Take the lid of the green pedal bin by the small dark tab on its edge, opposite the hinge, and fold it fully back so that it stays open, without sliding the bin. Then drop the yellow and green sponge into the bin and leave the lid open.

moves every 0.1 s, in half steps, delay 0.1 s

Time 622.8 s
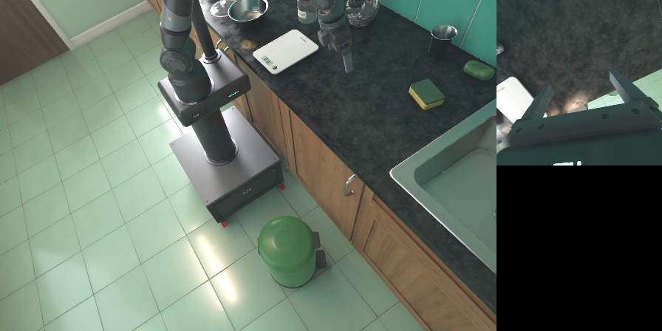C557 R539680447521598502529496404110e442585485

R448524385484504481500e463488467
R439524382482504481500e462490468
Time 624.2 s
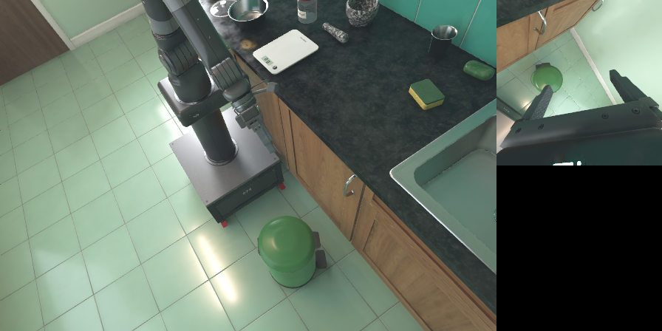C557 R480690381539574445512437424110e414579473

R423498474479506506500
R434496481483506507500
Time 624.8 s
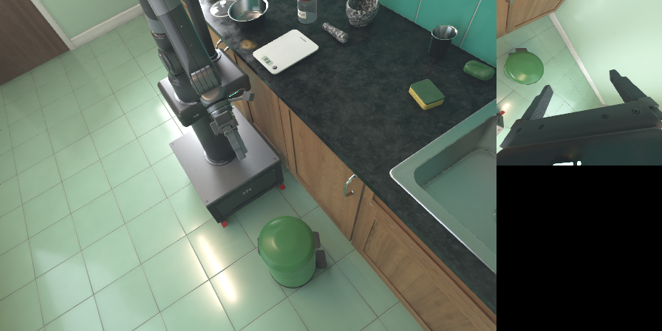C557 R462689375533565431512425435110e409578476

hold
hold
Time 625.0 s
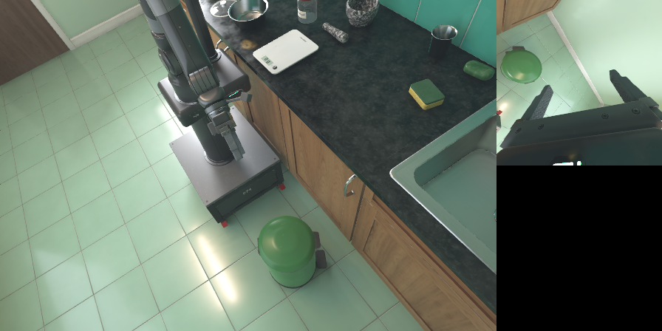C557 R461689374533564431512424436110e409578476

hold
R509518496
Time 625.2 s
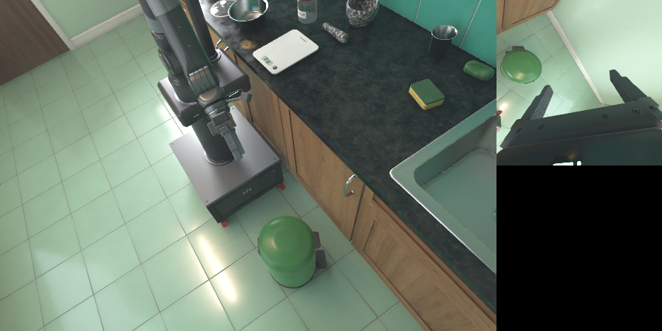C557 R461689374533564431512424436110e409578476

R518540491500498500500
R531570486500496500500
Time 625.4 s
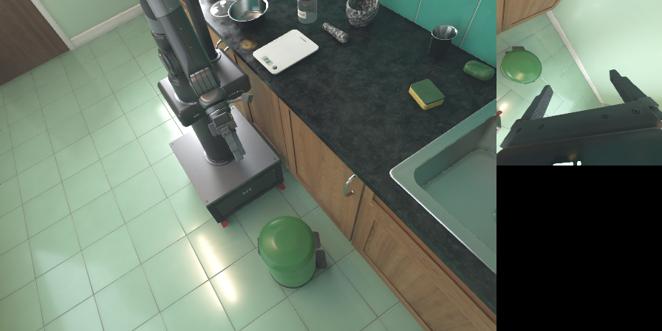C557 R462691374533564431512424436110e409578475

R537590484498496501500
R544606485499494503500
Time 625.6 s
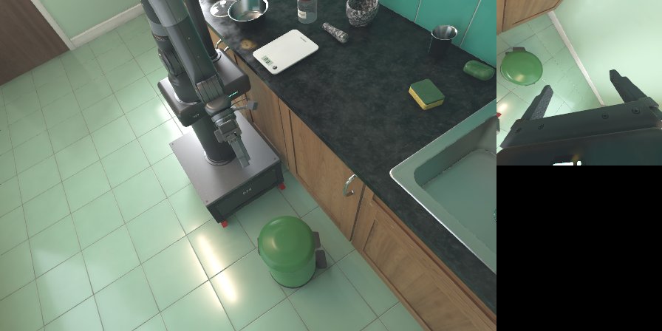C557 R465698372534564431513424436110e414580468

R544610487501494502500
R543612490501494502500
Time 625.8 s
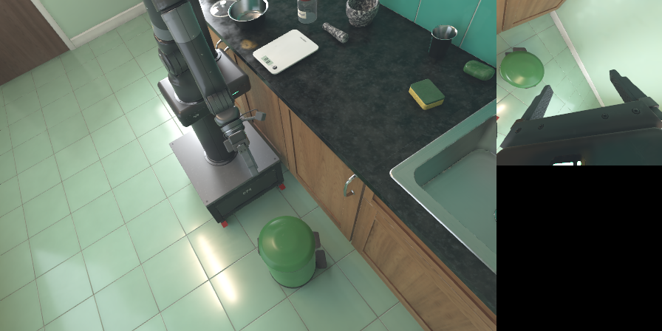C557 R469709371534564431515424436110e421584458

R543612494500494500500
R542612497500494500500
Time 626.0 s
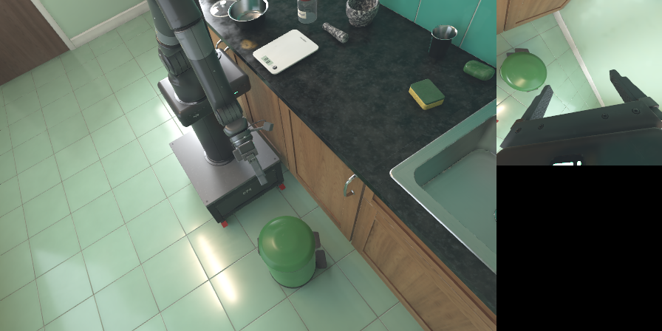C557 R474721370535565432516425437110e429589448

R541614501501492502500e574582420
R542614503501492502500
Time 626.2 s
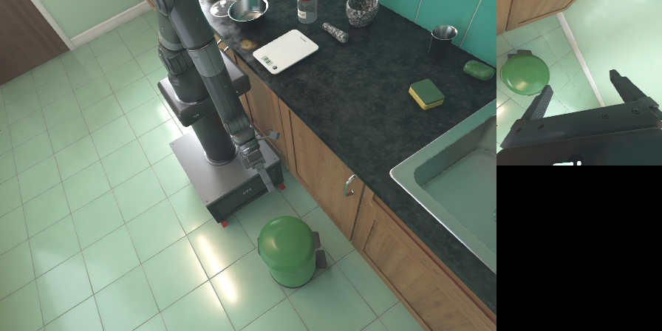C557 R478732370537565433518425437110e436597438

R541614505501492502500
R537614507500494500500
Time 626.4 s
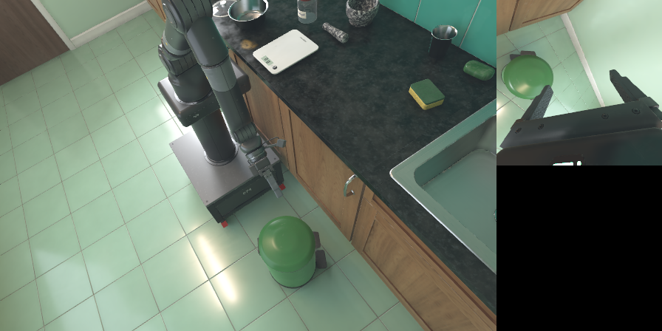C557 R482744370538565434520425437110e444606431

R538614509498492501500
R537614511499492503500e560604457
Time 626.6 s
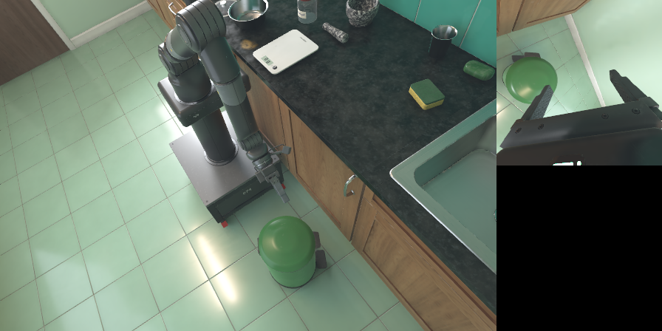C557 R486755371540565435522425438110e450615424

R536612516501492502500e560604466
R535612518501494502500
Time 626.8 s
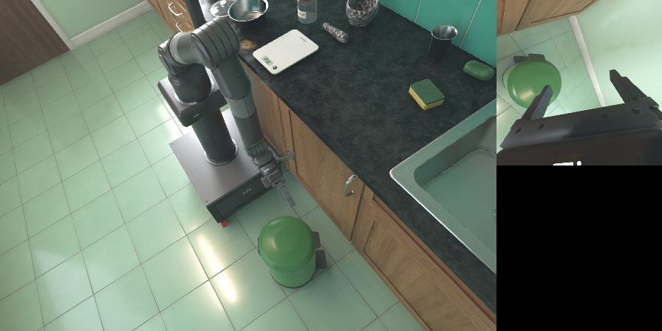C557 R490767372541565436524425439110e456626419

R533612519500494500500
R535614523500494500500
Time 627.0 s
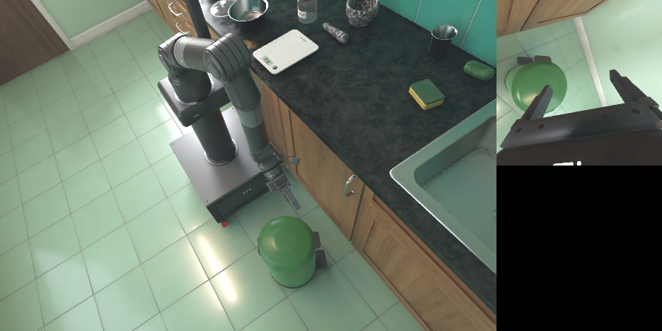C557 R493778374542566437526425439110e461637417

R532614526501492502500e542610488
R531612529501492502500e542610498
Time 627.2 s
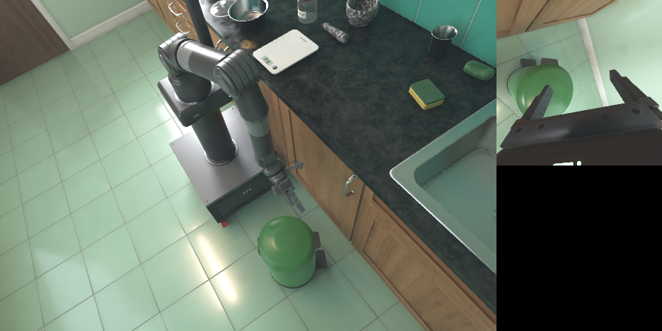C557 R497790377543566438527425440110e465648414

R529610530501494502500
R530608533500496500500
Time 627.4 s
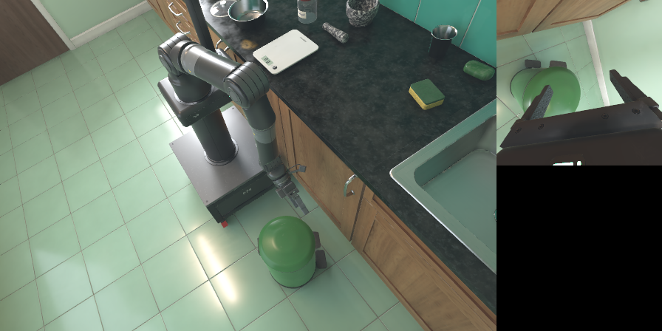C557 R500801379544566439529425440110e470659414

R526602533500496500500
R520582529501496502500
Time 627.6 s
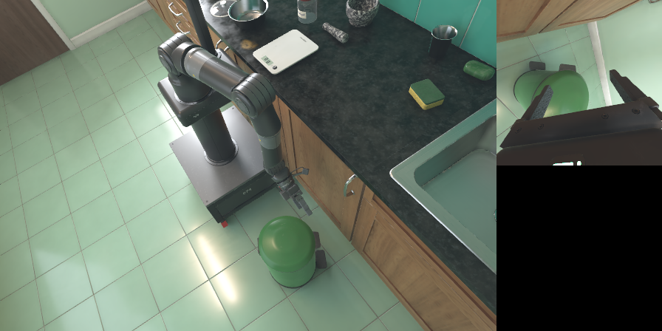C557 R503812383545566440530425441110e473670414

R515556522e516556513
R509528512500498500500e511528511
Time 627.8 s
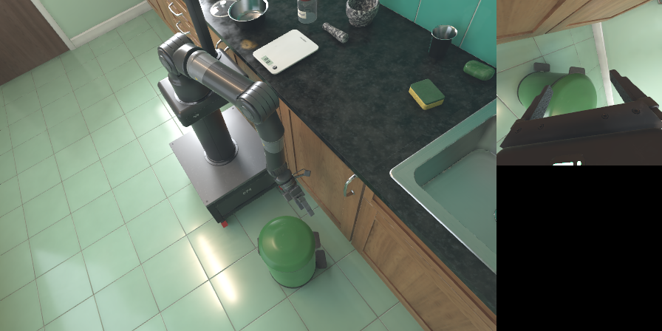C557 R504820385545566441532426441110e475679415

hold
hold
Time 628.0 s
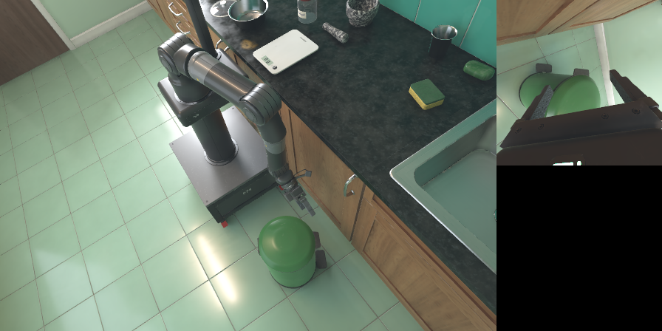C557 R505823386546566441532426441110e476683416

hold
hold
R505512491500500500460
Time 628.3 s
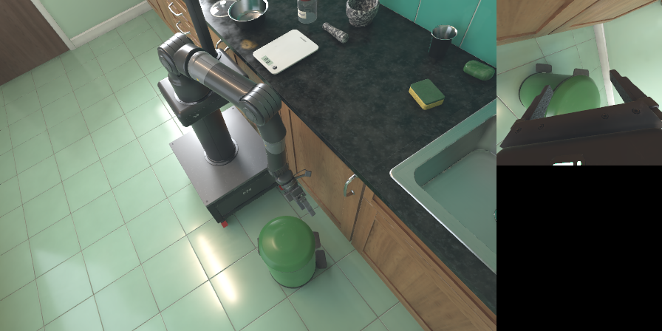C557 R505823386546566441532426441110e476683416

R512526480499502503460
R518546465498506505460
